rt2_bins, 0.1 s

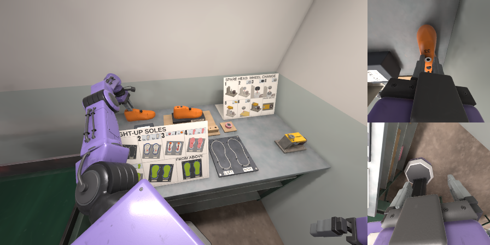R 353 -235 231, 0 0 -100, 0 -100 0, 94. L 372 785 103, 18 -9 -98, 76 64 8, 22. Base. Head 41 45. Camera 111 53 647, 53 47 -71, 66 -75 0

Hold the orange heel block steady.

0 128 128 128 128 128 128 0 128 128 130 131 135 127 196 128 128 128 128 128
